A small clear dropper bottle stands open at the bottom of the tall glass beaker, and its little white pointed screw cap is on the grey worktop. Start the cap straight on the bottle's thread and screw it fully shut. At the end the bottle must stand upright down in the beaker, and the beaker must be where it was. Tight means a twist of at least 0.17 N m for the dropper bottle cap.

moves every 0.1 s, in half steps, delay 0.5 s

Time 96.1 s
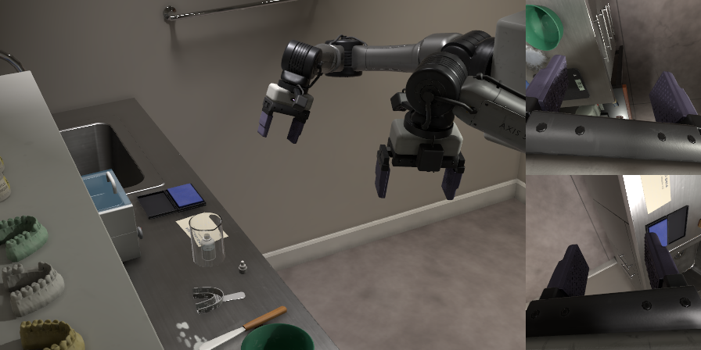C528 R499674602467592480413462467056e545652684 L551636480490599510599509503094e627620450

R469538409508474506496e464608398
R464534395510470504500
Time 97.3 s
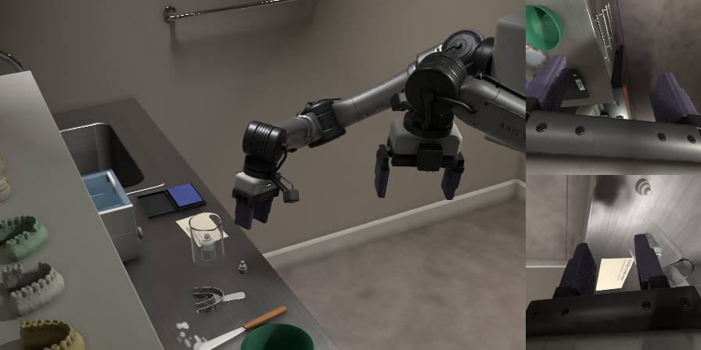C528 R482698553485598491443484420045e525675627 L551636480490599509599509503094e627620450

R499502496500500500500
Re504508499
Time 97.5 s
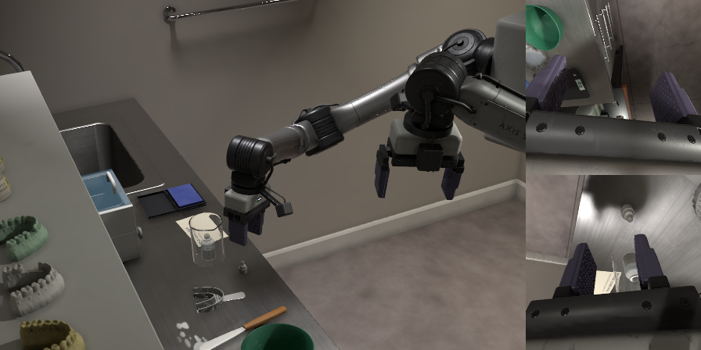C528 R480701546495600498449496414045e523672616 L551636479490599509599510503094e627620450

hold
hold
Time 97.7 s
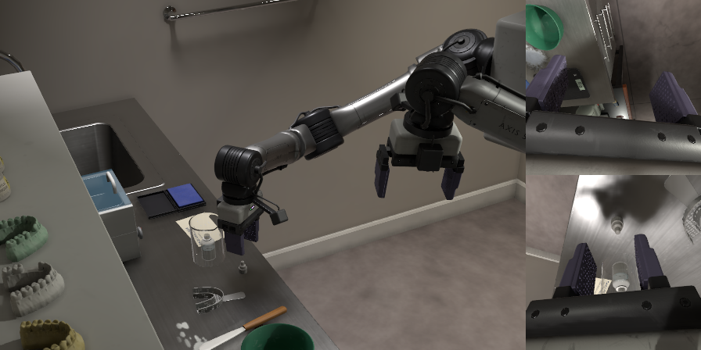C528 R479702542500600500451500413045e522671610 L551636480490599509599510503094e627620450

R500516500500500500495
R499532501500500500490
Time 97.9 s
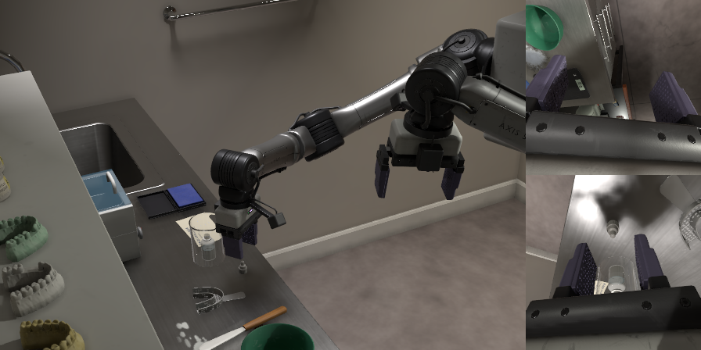C528 R479702542500600500451500413045e522671609 L551636480490599509599510503094e627620450

R501544501
R501546501500500500486
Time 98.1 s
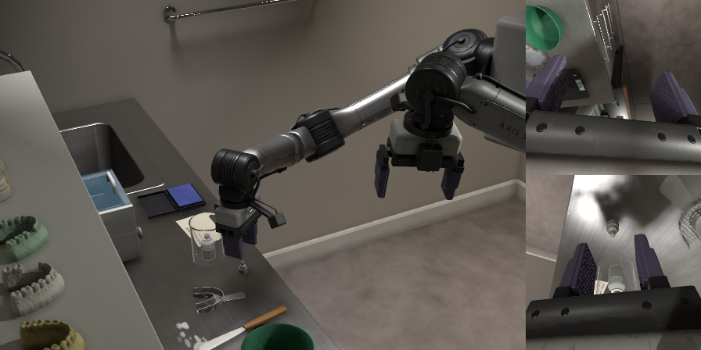C528 R479702542500600500451500413045e523672609 L551636480490599510599510503094e627620450

R501542501
R500532500
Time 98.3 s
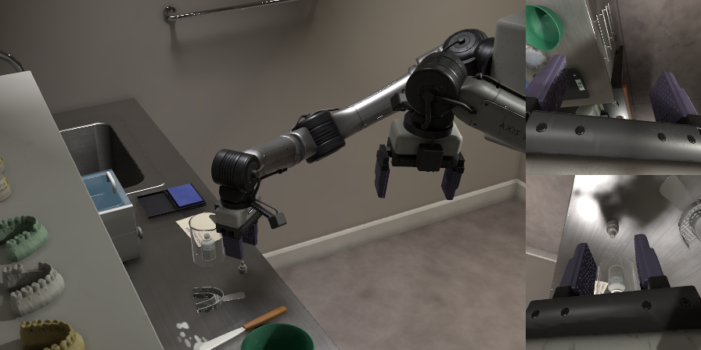C528 R478703542500600500451500413045e523672609 L551636480490599510599510503094e627620450

R500522500
R500514500
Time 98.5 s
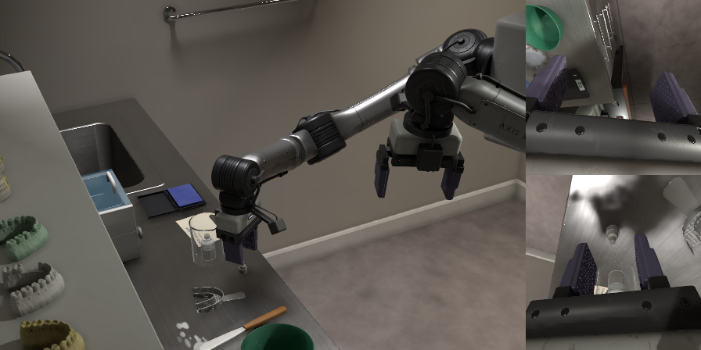C528 R479709542500600500451500413037e524674609 L551636480490599510599510503094e627620450

R500506500
R500502500
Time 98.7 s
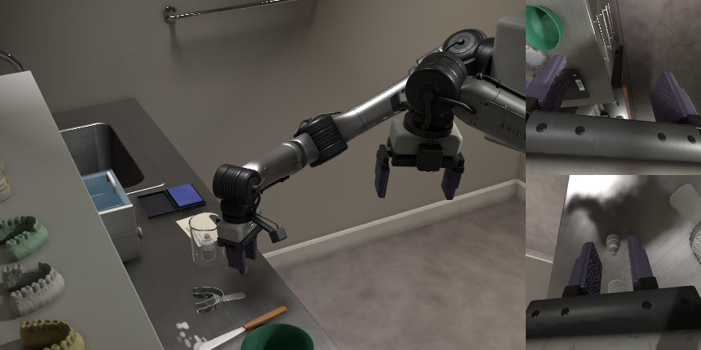C528 R479713542500600500451500413031e524675609 L551636480490599510599510503094e627620450

hold
R500500500500500500469
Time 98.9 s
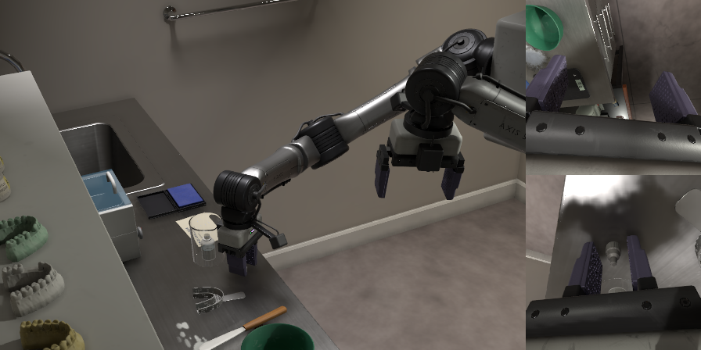C528 R479715542500600500451500413031e525676609 L551636480490599510599510503094e627620450

hold
hold
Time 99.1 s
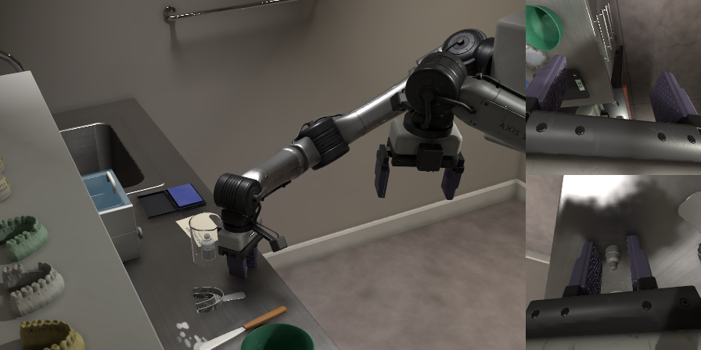C528 R479716542500600500451500413031e525676609 L551636480490599510599510503094e627620450

hold
hold
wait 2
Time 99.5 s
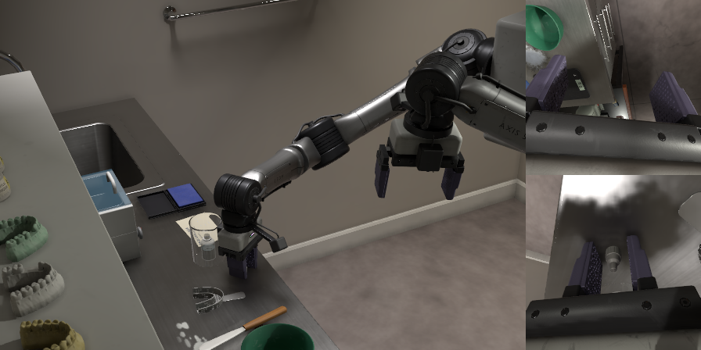C528 R479716542500600500451500413031e525676609 L551636480490599510599510503094e627620450

hold
hold
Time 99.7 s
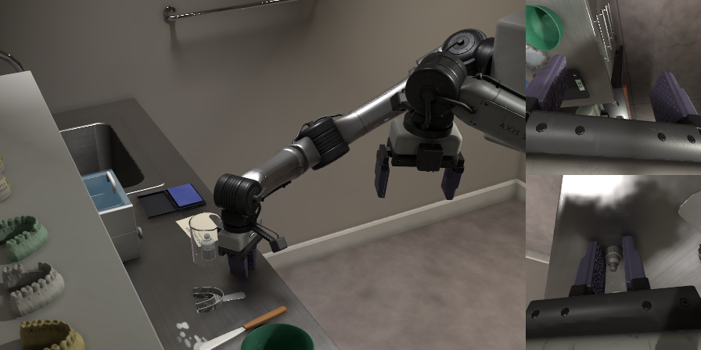C528 R479716542500600500451500413017e525676609 L551636480490599510599510503094e627620450

hold
R500480500
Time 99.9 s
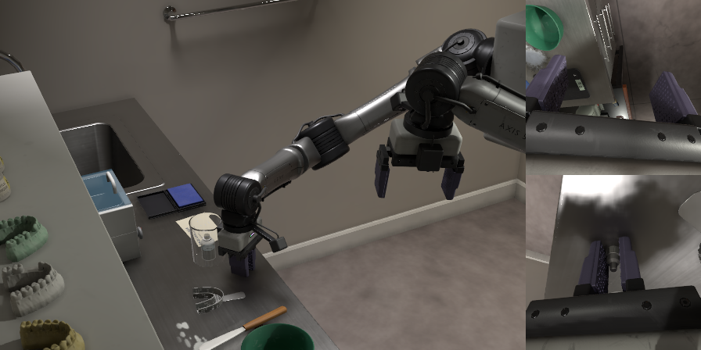C528 R479716542500600500451500413016e525676609 L551636480490599510599510503094e627620450

R500456500
R499428501
R496412501500496500500
R491396506500480500500e472438508
R480396514500462500500e463410520
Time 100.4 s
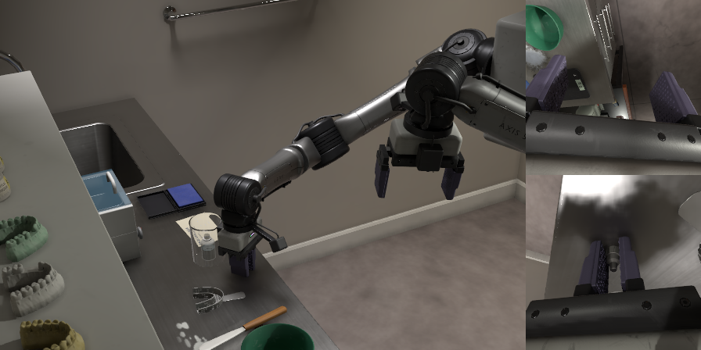C528 R479715542500600500451500413016e525676609 L551636480490599510599510503094e627620450

R449430537500448500500e469414528
R423472553499438499500
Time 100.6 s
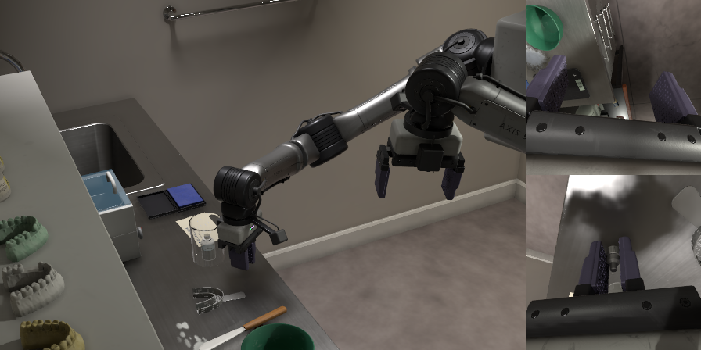C528 R479708542500600500451500413016e523673609 L551636480490599510599510503094e627620450

R425500555500432497500
R439508544500432500500
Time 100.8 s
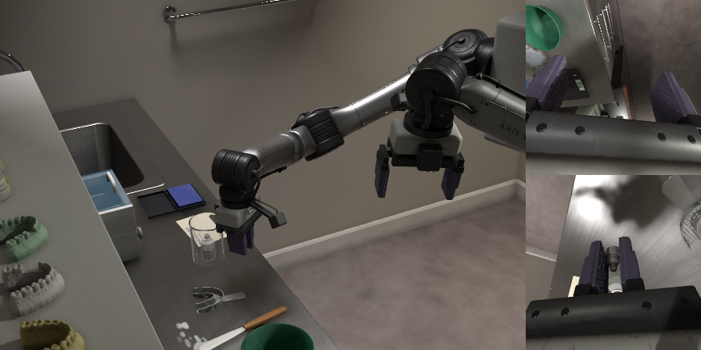C528 R478697542500600500457500410016e521667610 L551636480490599510599510503094e627620450

R462514527500438503500
R480516514500448503500
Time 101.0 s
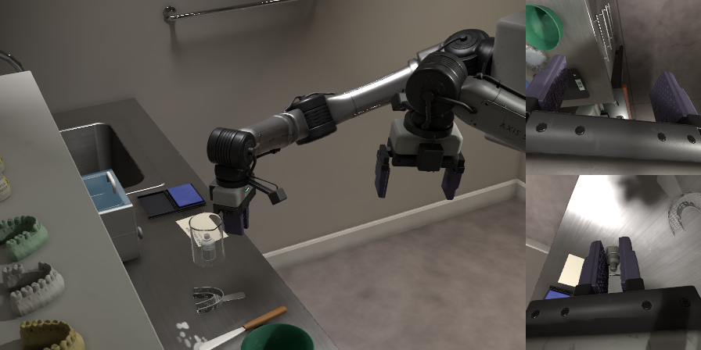C528 R473688545499600500474500403016e517658613 L551636479490599510599510503094e627620450

R494514506500468500500
R499506501500488500500
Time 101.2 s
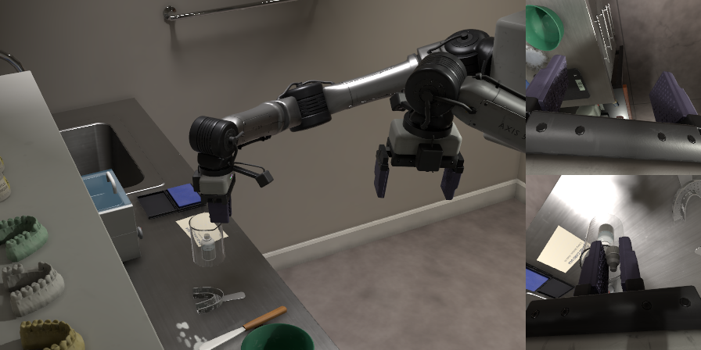C528 R465688552501600500499500400016e516654614 L551636480490599510599510503094e627620450

hold
hold
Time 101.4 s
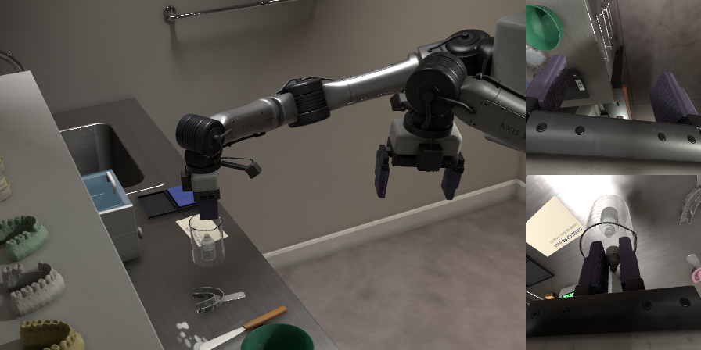C528 R460689555500600500522500402016e516652615 L551636480490599509599510503094e627620450

R501518499
R503534497
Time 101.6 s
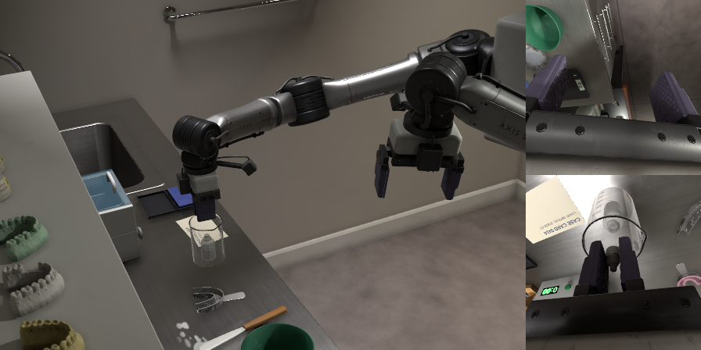C528 R460691556500600500535500406016e516652615 L551636480490599510599510503094e627620450

R503538497
R500530500
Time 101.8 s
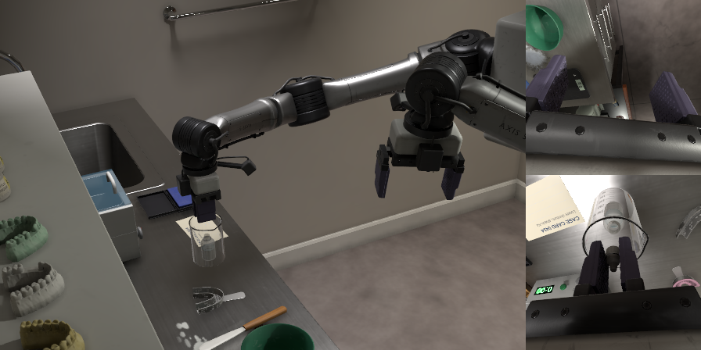C528 R460691556500600500536500407016e516652615 L551636480490599510599510503094e627620450

R499522501
R500514500
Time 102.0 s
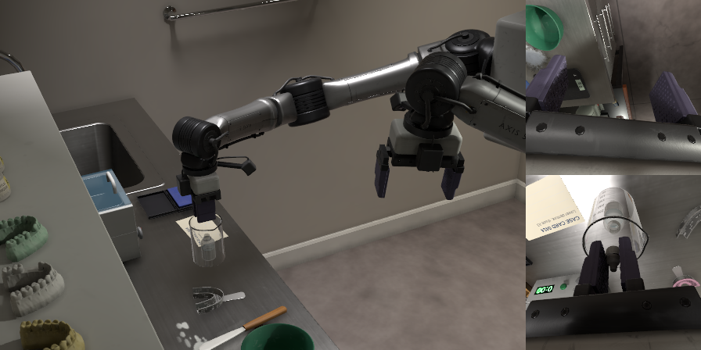C528 R460692556500600500536500407016e516653615 L551636480490599510599510503094e627620450

hold
R500502500
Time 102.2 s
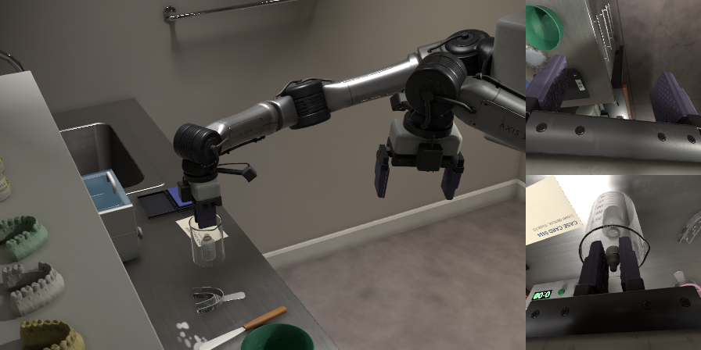C528 R460696555500600500536500407016e516655614 L551636480490599510599510503094e627620450

hold
hold
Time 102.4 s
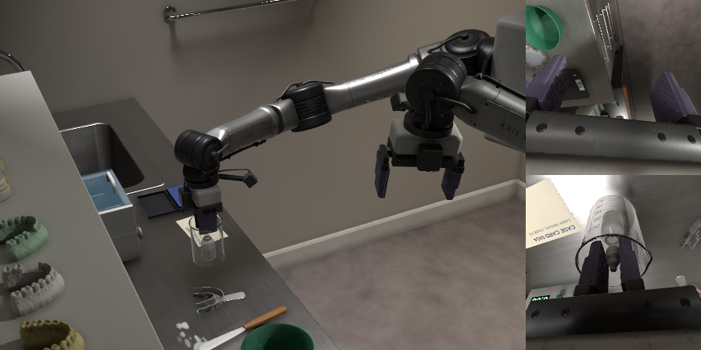C528 R460699555500600500536500407016e516656614 L551636480490599510599510503094e627620450

R499502501
hold
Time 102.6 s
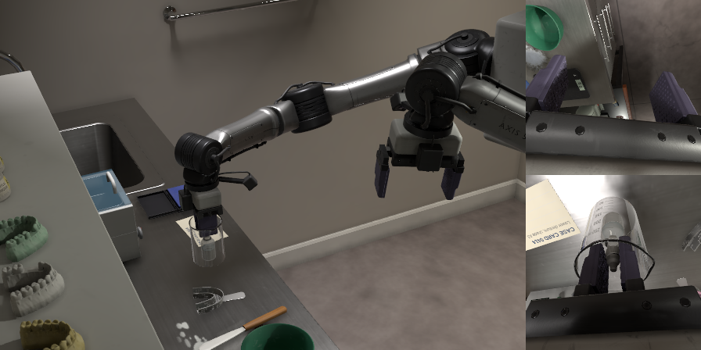C528 R460700555500600500536500407016e517656614 L551636480490599510599510503094e627620450

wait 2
R500502500
R501504499
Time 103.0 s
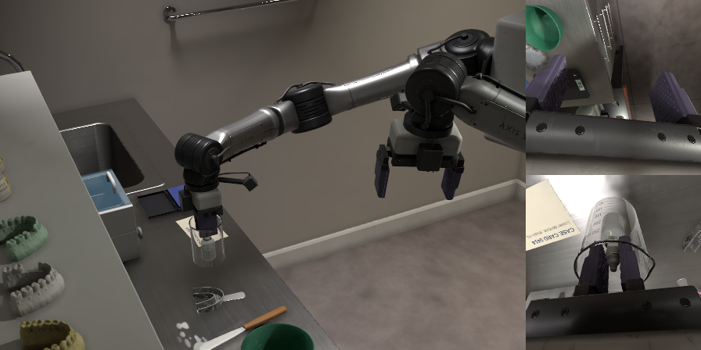C528 R460700555500600500536500407016e517656614 L551636480490599510599510503094e627620450

R501506499
R500508500
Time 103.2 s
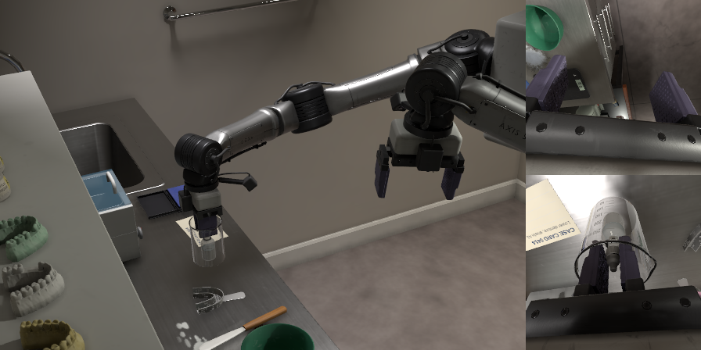C528 R460700556500600500536500407016e517656614 L551636480490599510599510503094e627620450

R501510501
R501510501
R503512503
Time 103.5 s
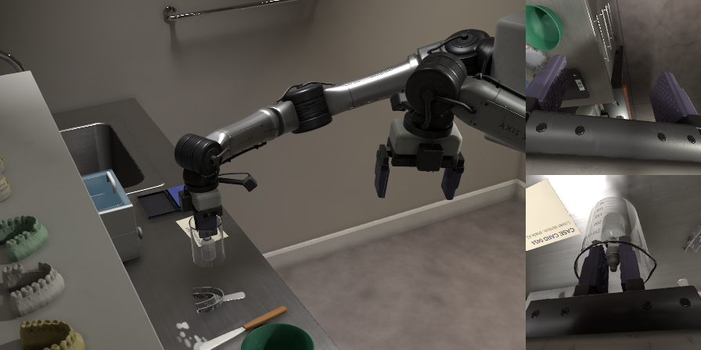C528 R460700555500600500536500407016e517656614 L551636480490599510599510503094e627620450

hold
hold
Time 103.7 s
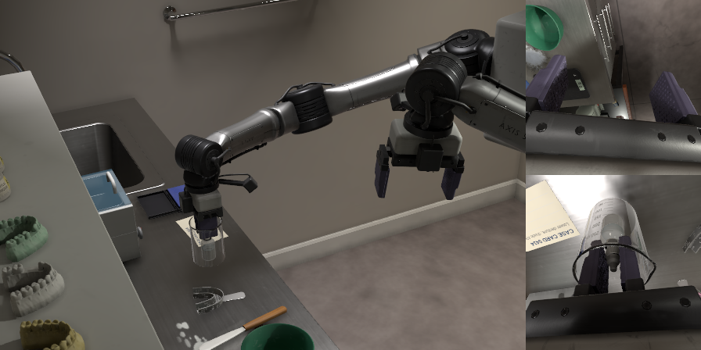C528 R460701555500600500536500407016e517657614 L551636480490599510599510503094e627620450

R503504500
R501498501
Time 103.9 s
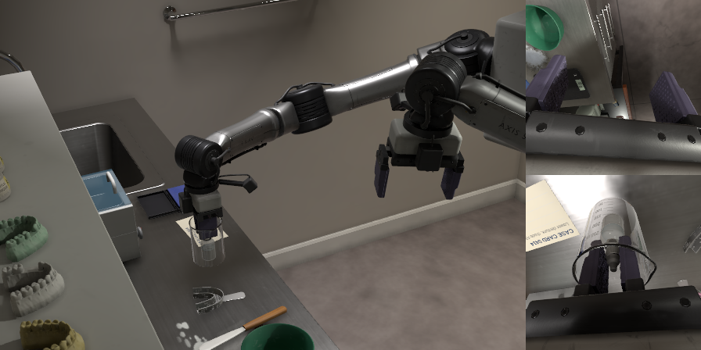C528 R460701555500600500536500407016e517657614 L551636480490599510599510503094e627620450

R501496501
R500494503
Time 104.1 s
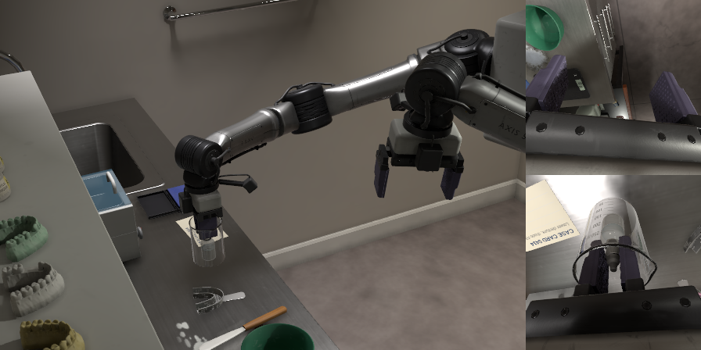C528 R460701555500600500536500407016e517657614 L551636480490599510599510503094e627620450

hold
hold
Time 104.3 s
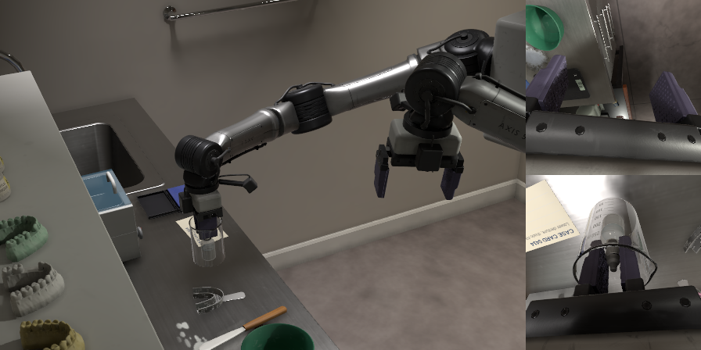C528 R460701555500600500536500407016e517657614 L551636480490599510599510503094e627620450

hold
R501502499
